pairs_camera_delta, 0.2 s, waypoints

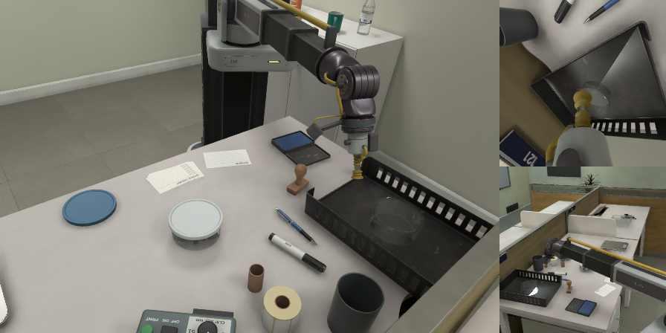R 225 23 752, 7 97 24, -36 -20 91, 40. Camera 599, 6 -80 -60

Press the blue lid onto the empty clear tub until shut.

position x=-59 y=-5 z=-1 rotation rx=-6.5 ry=+0.1 rz=-0.1
